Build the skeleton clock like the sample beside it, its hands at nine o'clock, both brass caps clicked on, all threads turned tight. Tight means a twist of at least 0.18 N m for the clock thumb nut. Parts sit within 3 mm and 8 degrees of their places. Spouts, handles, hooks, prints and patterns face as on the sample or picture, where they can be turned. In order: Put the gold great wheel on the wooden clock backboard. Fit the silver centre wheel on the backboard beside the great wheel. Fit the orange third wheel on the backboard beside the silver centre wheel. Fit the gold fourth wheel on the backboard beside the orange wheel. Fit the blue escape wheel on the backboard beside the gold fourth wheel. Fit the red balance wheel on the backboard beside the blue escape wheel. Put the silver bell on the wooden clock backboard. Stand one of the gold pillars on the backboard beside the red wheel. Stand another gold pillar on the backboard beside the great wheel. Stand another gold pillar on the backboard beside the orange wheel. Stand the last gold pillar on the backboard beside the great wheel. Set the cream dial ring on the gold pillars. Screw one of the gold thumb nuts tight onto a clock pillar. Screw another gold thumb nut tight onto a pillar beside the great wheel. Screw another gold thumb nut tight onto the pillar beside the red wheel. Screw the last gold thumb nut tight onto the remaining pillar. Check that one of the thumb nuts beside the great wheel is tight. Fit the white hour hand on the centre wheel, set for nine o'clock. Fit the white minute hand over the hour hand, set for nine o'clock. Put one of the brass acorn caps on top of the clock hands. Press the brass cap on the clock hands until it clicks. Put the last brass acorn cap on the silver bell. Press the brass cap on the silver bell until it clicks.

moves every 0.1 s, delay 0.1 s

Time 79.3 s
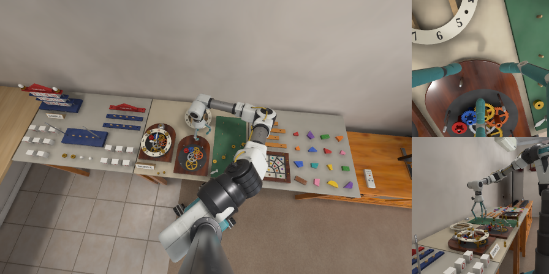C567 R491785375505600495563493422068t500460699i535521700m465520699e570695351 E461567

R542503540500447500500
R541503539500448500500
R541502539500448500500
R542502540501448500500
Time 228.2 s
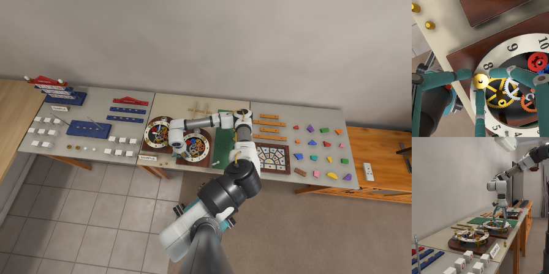C567 R460788337500600501580499559033t500477699i520511699m480511700e545704355 E461567

R500499499499430500500
R500499499500430500500
R500499498500430500500
R499499498500429500500
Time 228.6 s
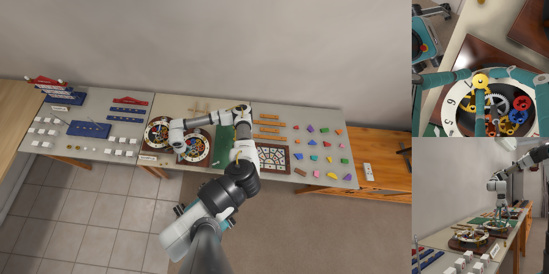C567 R460789337500600500495500600033t500477699i520511699m480511700e544697359 E461567

R500499499500429500500
R499499499500437500500
R500498499500459500500
hold
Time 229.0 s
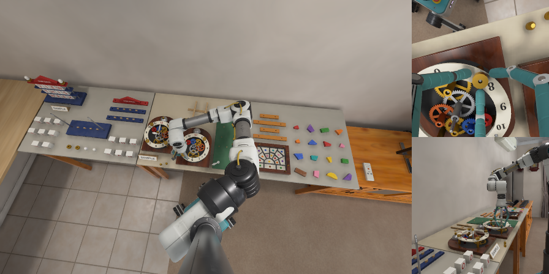C567 R460789337500600500428500569033t500477699i520511699m480511700e542693361 E461567

R500499498
hold
hold
R500499499500501499500t500503500i497499500m504498499
R500499499500503499500t500504500i496498500m505497499
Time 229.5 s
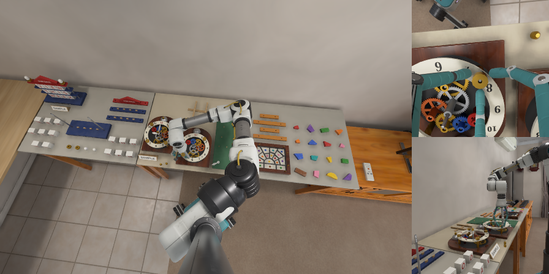C567 R460789337500600500425500566033t500477699i520511699m480511700e542693361 E461567

R500499499500504500500t500504500m505497500
R500499498500506500500t500504500i496498500m504498500
R500499498500509500500t500504500i496498500m500501500
R500499498500516500500t500504500i496498500
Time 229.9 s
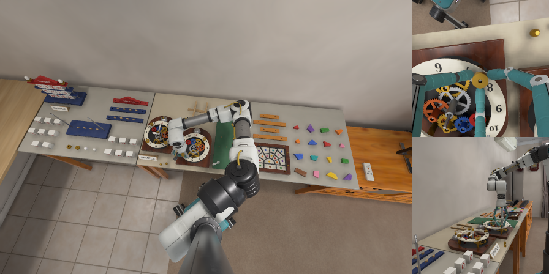C567 R460789337500600500428500569024t500482699i516509699m484509700e542693361 E461567

R500499498501534500500t500503499i496497498m506496498
R500499499501553500500t500507497i490494496m513491496
R500499499501566500500i490495496m511493497
R499499499500570500500t500508498i488495496
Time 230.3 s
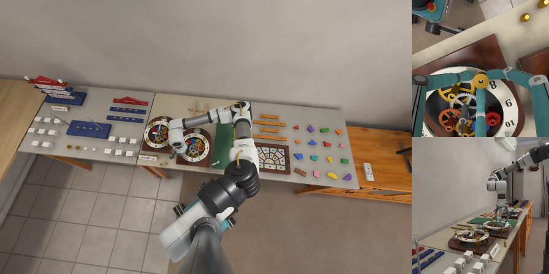C567 R460789337501600500468500595021t500483699i515508699m486508699e543696360 E461567

R499499499500571501500t500509497i487495495m510494496
R499499499501571500500
R500499499501571500500m511494496
R500499499501571500500i488494496
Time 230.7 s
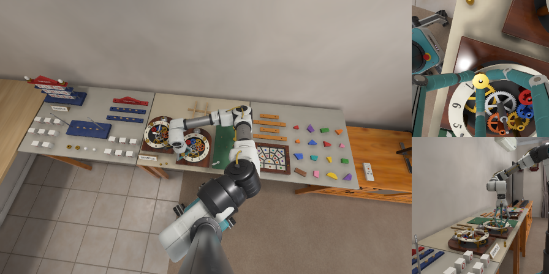C567 R460789337500600500553500585020t500484699i515508699m486508699e545702357 E461567

R500498499501571500500
R500498499501571500500
R500499499500571500500
R500499499500571500500
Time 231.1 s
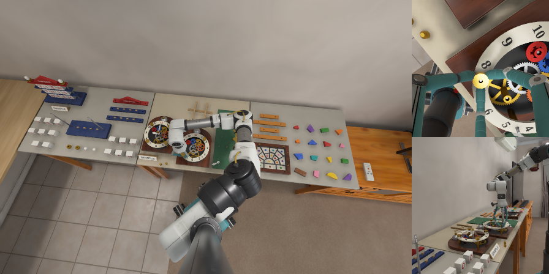C567 R460789337500600500599500513020t500484699i515508699m486508699e547707353 E461567

R500499499501571500500
R500499499501571500500
R501499499501571500500
R501499499501571500500
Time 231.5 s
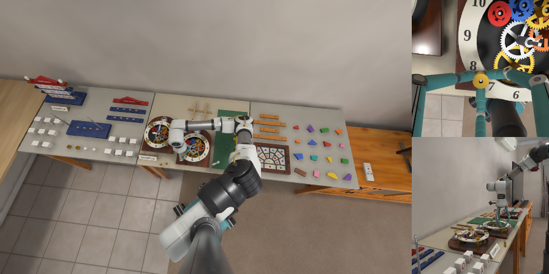C567 R460789337500600500573500432020t500484699i515508699m486509699e548713349 E461567

R501499498501571500500
R500499498500571500500i487494496m512494496
R500498498500571500500t500509497i486493495m513493495
R500498498500571500500t500511497i484492494m515492495
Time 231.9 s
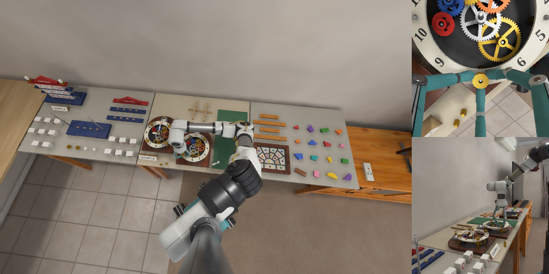C567 R460789337500600500504500400020t500484699i515508699m486508699e549718344 E461567

R500499498501571500500t500512496i483492493m516492494
R500499498501571500500i482491493
R500498498500571500500e498525472
R500498498500570500500
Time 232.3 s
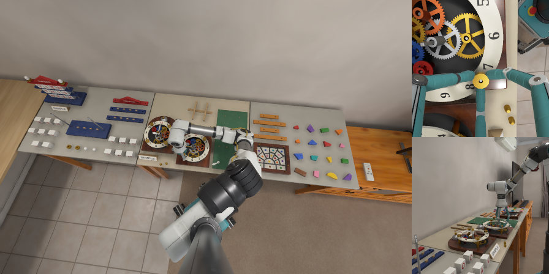C567 R460789337500600500419500442020t500484698i515508699m486509699e549728334 E461567

R499499498500563500500
R498498498501556500500e487533453
R498498498501547500500e477543431
R500499498500531500500e479535440
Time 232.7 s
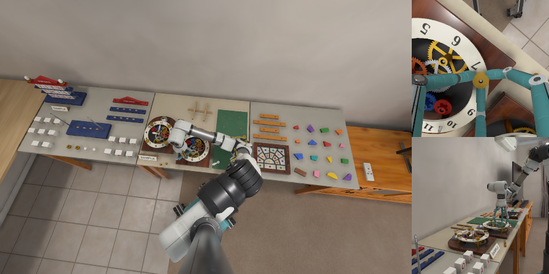C567 R460789337500600500400500507020t500484698i515507699m487508699e546736325 E461567

hold
R499499498501504499500
R499498498
R499498498
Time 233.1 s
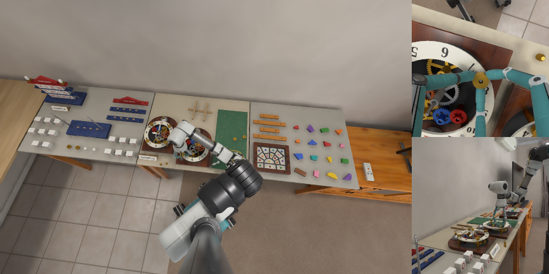C567 R460789337500600500406500534019t500484698i514508699m486508699e541744309 E461567

R499498498500499500500t501508498i487494496m512494496
R499498498500496500500t500502499i496498499m504498499
R500499498500492500500t500499500i501500500m499500500
R500499498500485500500t500499500i501501500m499501500
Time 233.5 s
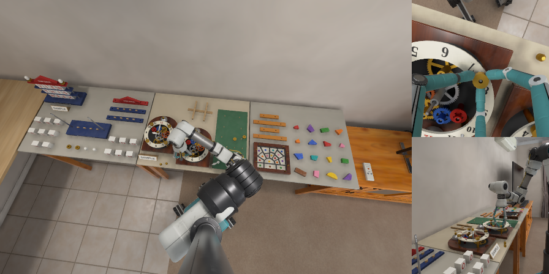C567 R460789337500600500406500533020t500484699i515508699m486508699e541744310 E461567

R499499499500475500500t500498500i502501500m499501500e512487525
R499498499500458500500t500498500i502501500m499502500e518474545
R499498500500443500500t500497500i503501500e522459562
R501499500500435500500e519454562
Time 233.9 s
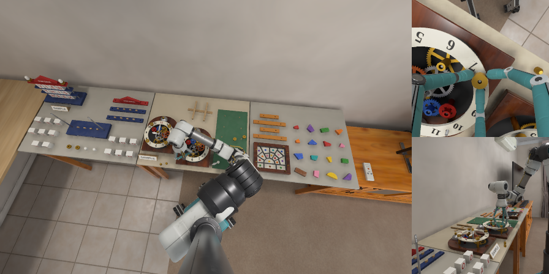C567 R460789337500600501400500494026t500480699i517509699m483510699e546736324 E461567

R501500499499433500500e514454556
R501499498499432500500i501501500m498501500
R501499499499432500500t500499500
R500499499499431500500t500499501i501501500
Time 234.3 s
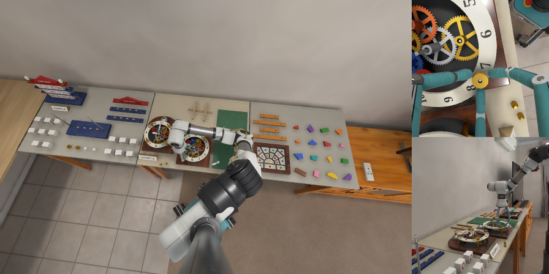C567 R460789337500600501438501422030t500479699i519510699m482511700e549722340 E461567

R500499499499431500500t500499501m499500500
R500498499500431500500t500499501
R500498498500432500500
R500499498500432500500
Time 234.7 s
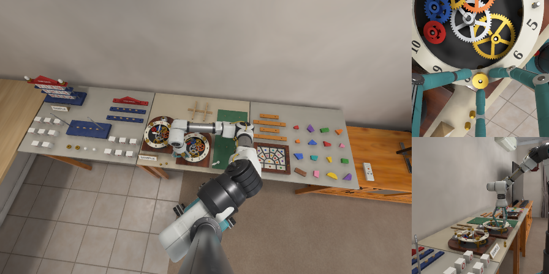C567 R460789337500600500519500402032t500478700i520511699m481511700e548715347 E461567

R500499499500431500500
R499499499500431500500
R500499499500431500500e500487509
R500499498500431499500
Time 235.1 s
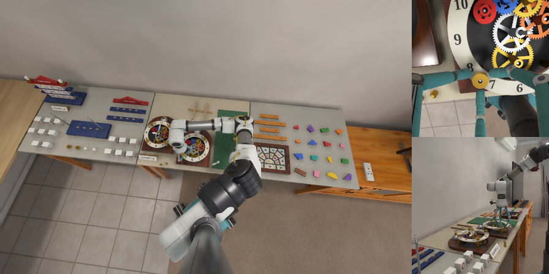C567 R460789337500600500586500450032t500477700i520511699m480511700e547709352 E461567

R500499498500431500500
R499498499500431500500
R500499499500432500500
R500499499500432500500
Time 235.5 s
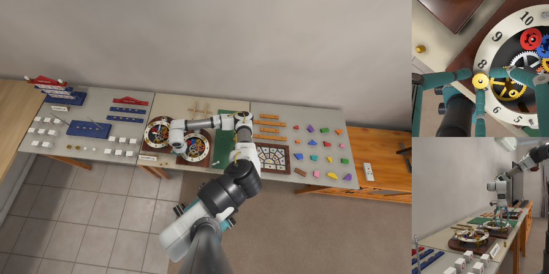C567 R460789337500600500595500533032t500477700i520511699m480511700e546704355 E461567

R501499499500431500500
R500498499500431499500
R500499499500431499500
R499499499500431499500
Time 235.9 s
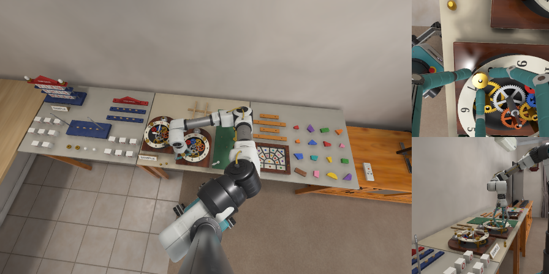C567 R460789337500600501538499593032t500477700i520511699m480511700e544699358 E461567

R500499498499431500500
R500499498499431500500
R500499499500437500500
R500499499500457500500
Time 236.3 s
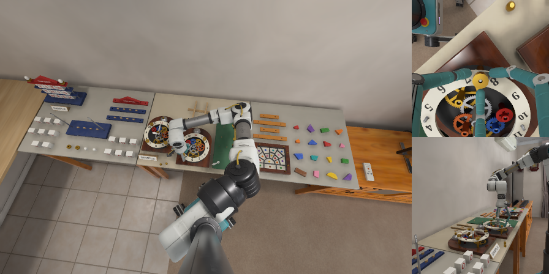C567 R460789337500600500464500593032t500477700i520511699m480511700e543695360 E461567

hold
hold
hold
Rt500501500m501500500
